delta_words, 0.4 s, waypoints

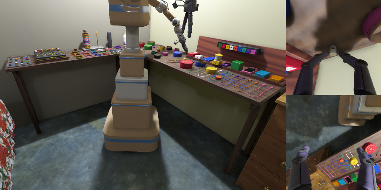R 229 108 876, 0 100 0, 0 0 100, 126, tips 0 -74 146, 0 74 147. L 460 379 1644, 48 88 5, -12 1 99, 28, tips 0 22 146, 0 -23 147. Base. Camera 1142, 1 49 87, 100 -3 0

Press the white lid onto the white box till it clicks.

R near 1 tipaway 0i500500500 L right 1 up 13 near 2 tipleft 6 close 1t500500500i500500500 B500500500
